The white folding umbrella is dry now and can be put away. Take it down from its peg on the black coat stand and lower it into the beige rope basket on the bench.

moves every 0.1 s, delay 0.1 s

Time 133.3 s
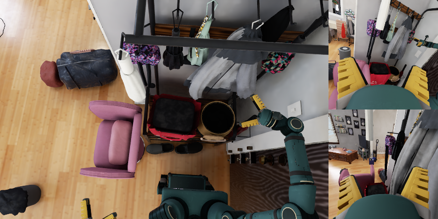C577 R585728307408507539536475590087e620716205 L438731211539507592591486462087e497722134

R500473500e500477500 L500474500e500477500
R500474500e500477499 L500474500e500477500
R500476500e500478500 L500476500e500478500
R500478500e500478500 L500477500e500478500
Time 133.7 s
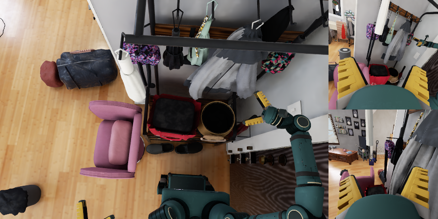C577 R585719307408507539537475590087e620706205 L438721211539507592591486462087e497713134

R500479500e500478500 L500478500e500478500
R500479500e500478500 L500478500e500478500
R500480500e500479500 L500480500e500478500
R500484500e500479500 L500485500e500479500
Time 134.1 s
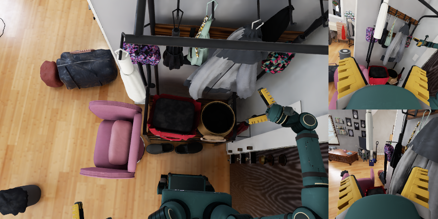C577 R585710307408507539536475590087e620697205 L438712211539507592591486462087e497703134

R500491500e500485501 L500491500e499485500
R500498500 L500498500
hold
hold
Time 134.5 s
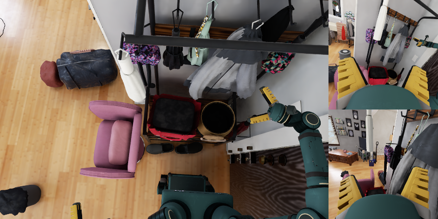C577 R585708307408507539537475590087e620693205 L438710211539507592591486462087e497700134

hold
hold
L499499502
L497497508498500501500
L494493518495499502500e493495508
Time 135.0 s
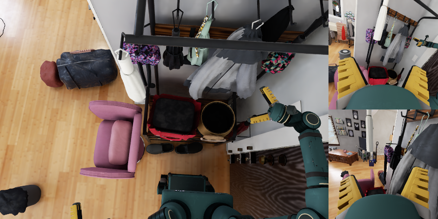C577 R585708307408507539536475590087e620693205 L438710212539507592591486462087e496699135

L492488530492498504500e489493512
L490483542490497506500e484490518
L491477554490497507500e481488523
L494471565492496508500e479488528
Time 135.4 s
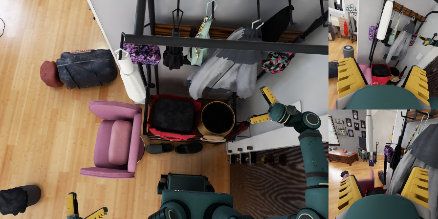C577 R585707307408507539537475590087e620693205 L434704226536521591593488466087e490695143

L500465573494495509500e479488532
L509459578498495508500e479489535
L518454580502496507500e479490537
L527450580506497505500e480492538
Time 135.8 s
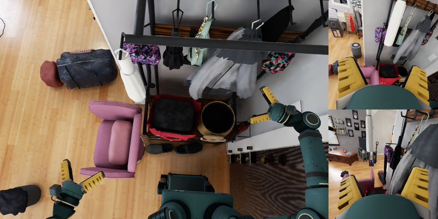C577 R585708307408507539537475590087e620693205 L436689257528532591596497472087e480690158

L535447575509498503500e483494538
L540448565511499500500e486496535
L542450554512500498500
L539455541512501496500
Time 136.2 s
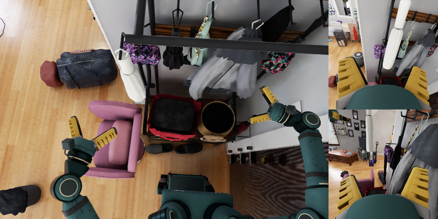C577 R585708307408507539537475590087e620693205 L450667287525522594596503473087e474688173

L532462530511502495500
L525471521509501495500
L516481512507501496500
L508491505
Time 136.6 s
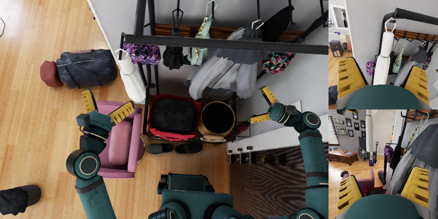C577 R585708307408507539537475590087e620693205 L463653299528508596596500472087e472688181

hold
hold
hold
L501500502499500500500
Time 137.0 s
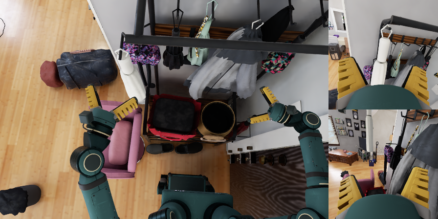C577 R585708307408507539537475590087e620693205 L464652300529505596596500471087e472688181

L504502511495500502500
L507504522491500503500
L509507533487500504500
L510507537486500504500
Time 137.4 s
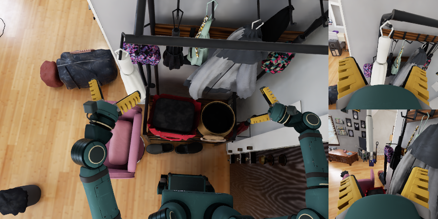C577 R585708307408507539537475590087e620693205 L467653308529518594596500471087e469689192

L509506536490499503500
L508505530495499501460
L508503523498500501460
L506502518500500500460
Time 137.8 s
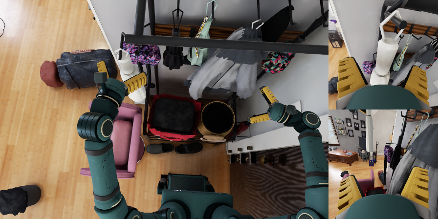C577 R585708307408507539537475590087e620693205 L470655321527528592596500471087e466694210

L503501510
L501500503
L500499499500500500460
L500500499500500501460
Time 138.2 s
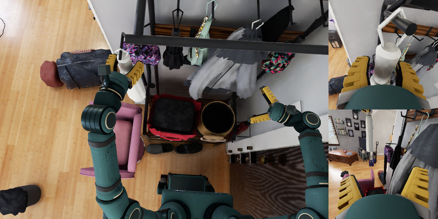C577 R585708307408507539537475590087e620693205 L471655323527528592596500472049e466694213

L500500500500500501460
L500500501500500500460
L500500500500500500490
L500500500500500500490
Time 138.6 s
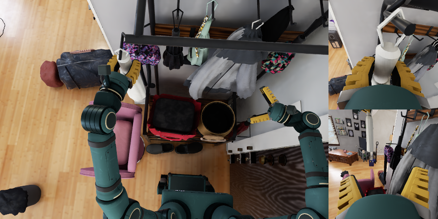C577 R585708307408507539536475590087e620693205 L471655324527528592596500472033e466694213

L500500500500500500490
L500500500500500500490
hold
L500499500
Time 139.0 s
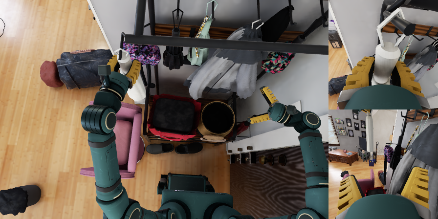C577 R585708307408507539536475590087e620693205 L471655323527528592596500472033e466694213

L500495500
L500490497
L500491487
L499494477
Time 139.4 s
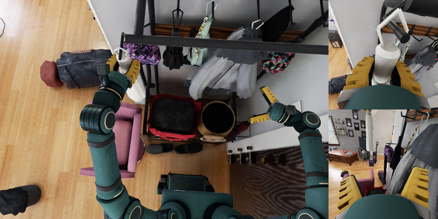C577 R585708308408507539536475590087e620693205 L471653322527528592596500471033e467694213

L497497468
L497498465
L498500470
L499500478
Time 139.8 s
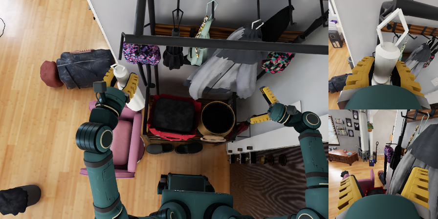C577 R585707307408507539536475590087e620693205 L470653308527528592596500472033e468690197

L499500489
hold
hold
hold
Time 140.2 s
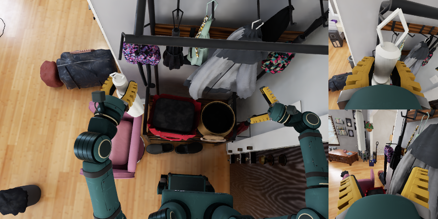C577 R585708307408507539536475590087e620693205 L470653306527528592596500472033e469689194

L501499499
hold
L505505500500501500500
L515514503500503500500
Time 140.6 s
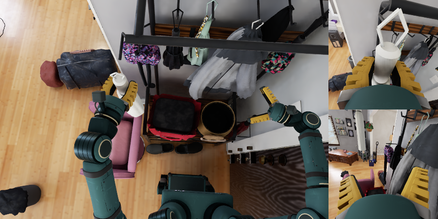C577 R585708307408507539536475590087e620693205 L470653306528528592596500471033e469689194

L526525505499505501500
L535532506499507501500
L540537507499507501500
L540539507498507501500
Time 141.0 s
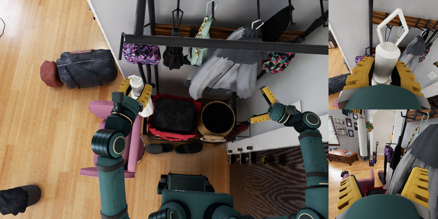C577 R585708307408507539536475590087e620693205 L484666309535528589593501463033e470688189

L539538507498508502500
L540538507499508502500
L541539507499508502500
L541539507499508501500
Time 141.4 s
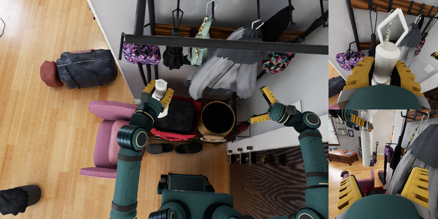C577 R585708307408507539536475590087e620693205 L501683312544530585588503453033e470688189

L540539507498508501500
L539538508498507502500
L539538508499507502500
L541539507499507501500
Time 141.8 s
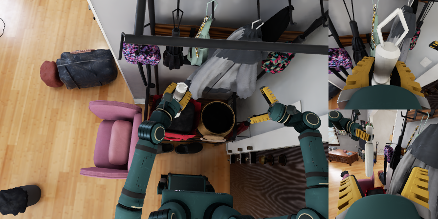C577 R585708307408507539537475590087e620693205 L518699316552532579582504444033e470689196

L539538507498506501500
L539538507498506502500
L540539507499506502500
L540539507499505501500
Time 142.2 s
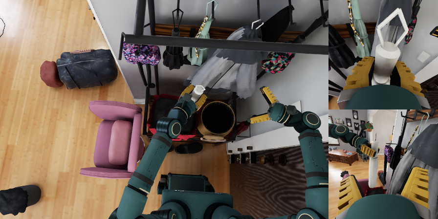C577 R585708307408507539537475590087e620693205 L535716319559534573577505436033e470692208

L539538507499504501500
L539538507499504502500
L540538507499503502500
L540539507498503502500
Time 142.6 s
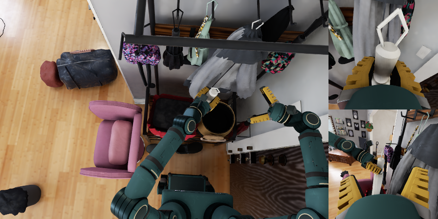C577 R585708307408507539537475590087e620693205 L553733322562536570573506432033e474695222

L539539507
L539539508499502501500
L539538508499502502500
L540539508499503502500
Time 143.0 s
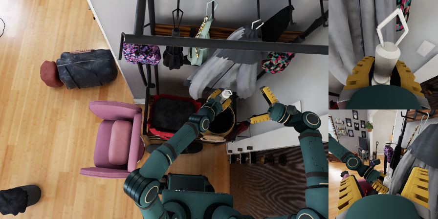C577 R585708307408507539537475590087e620693205 L569749326564538567571506429033e484701236

L540538507499503502500
L539540508499502502500e533519528
L537541508499502502500e534521526
L534542507499502502500
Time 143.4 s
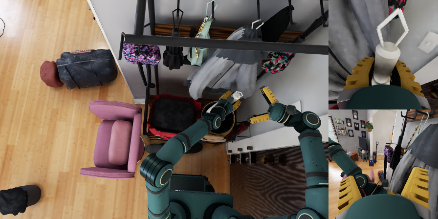C577 R585708307408507539537475590087e620693205 L588769329565541564567507426033e496709249

L530545506498501502500
L525546506498501502500
L521548505499501503500
L516549505499500503500
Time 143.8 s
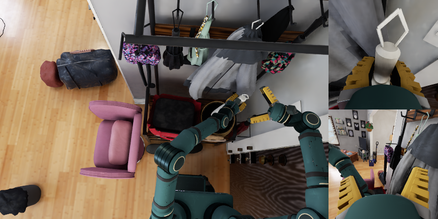C577 R585708307408507539537475590087e620694205 L598786331565544562566508425033e507722259

L513550504499500503500
L511551504499500504500e520530515
L510553503498500504500e521531513
L510551503498500503500e520533512
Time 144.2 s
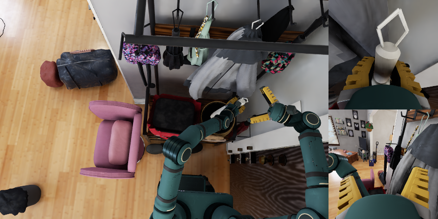C577 R585708307408507539537475590087e620693205 L603808333563548561565510425033e515735266

L509552503499500503500
L509551503499500504500
L509551503499499504500
L510552502499500504500
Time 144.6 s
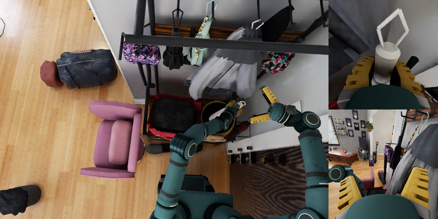C577 R585708307408507539537475590087e620693205 L608833335560552561565512425033e523752270

L510551502499500503500
L509550503498500503500
L509550503498500504500e523541497
L510547503499500504500e525539493
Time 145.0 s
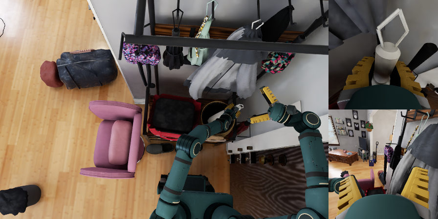C577 R585707308408507539537475590087e620693205 L613855336558556559564513424033e530770271

L510541502499500503500
L508535502499499503500
L506525503
L506521502500500502500
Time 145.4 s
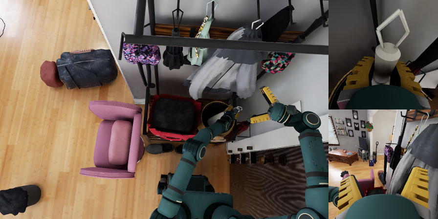C577 R585708308408507539537475590087e620694205 L616867337556558559564515425033e538785267

L505520501500500502500
L505517501500500502500
L504512501
L501508499499500501500
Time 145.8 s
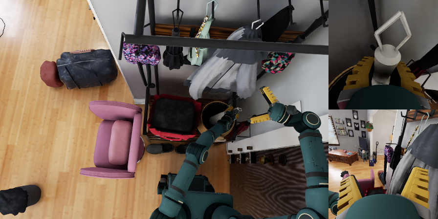C577 R585707307408507539536474590087e620694205 L618873338555559559564516425033e542793264

hold
hold
hold
L499508498500500501540
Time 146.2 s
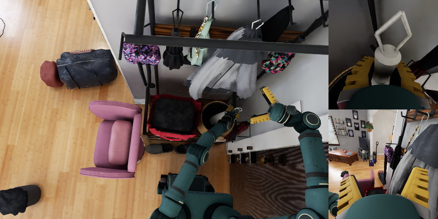C577 R585707307408507539536474590087e620694205 L618873338555559559564516425033e543793264

L499508498499500501540
L499508498499501501540
L499505499500500500540
L499499500500500500527
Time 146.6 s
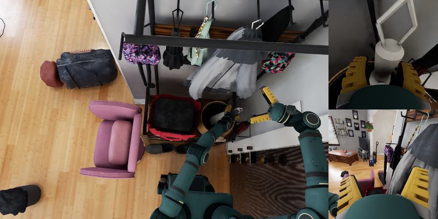C577 R585708308408507539537475590087e620694205 L618875338555559559564516425073e543794263

L500499500500500500500
hold
L500501500
L497497497
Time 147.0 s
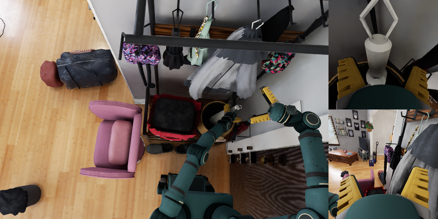C577 R585708308408507539537475590087e620694205 L618875338555559559564516424087e543794263

L491490491
L485482485
L481475480499500500500
L479471477497500499500
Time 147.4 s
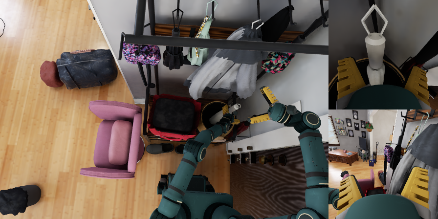C577 R585708307408507539536475590087e620694205 L613868332555560559564515425087e536781269

L477467475495499498500e472450510
L477467475493499497500e472454507
L479467477492499496500e473458504
L482473481492499496500
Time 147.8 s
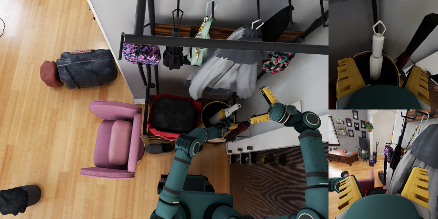C577 R585707307408507539536475590087e620693205 L603854322557562554566506425087e524761272

L488481486494499497500
L493488492
hold
hold
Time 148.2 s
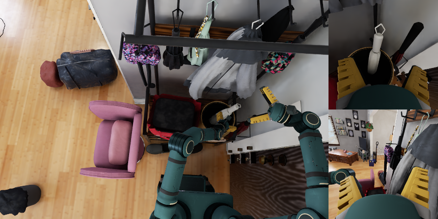C577 R585708307408507539536475590087e620693205 L600849318558563552566500425087e519755272

hold
L500500500
hold
hold
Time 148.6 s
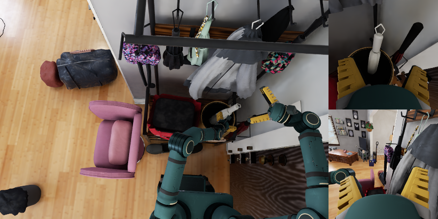C577 R585708307408507539536475590087e620693205 L600849318558563552566500425087e519755272

hold
hold
hold
hold
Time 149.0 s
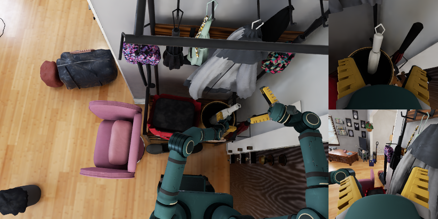C577 R585708307408507539537475590087e620693205 L600849318558563552566500425087e519755272

done
